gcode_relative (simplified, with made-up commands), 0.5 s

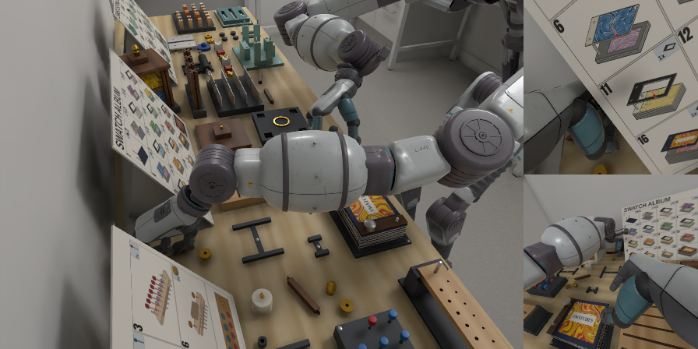R 630 86 125, 12 69 -71, 98 -18 0, 27, tips 21 25 153, 22 90 154, 8 54 93. L 1047 83 -2, 1 0 -100, -98 19 -1, 9, tips 24 -36 133, 26 -78 134, 9 -54 89. Base. Camera 1074 590 650, -33 -66 -67, -89 45 -1

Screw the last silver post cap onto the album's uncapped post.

T2 G91 G1 X-2.7 Y1.4 Z14.4 A0.0 B0.0 C0.0 S0.0
T2 M100 (middle) 0.0 -0.4 -5.5
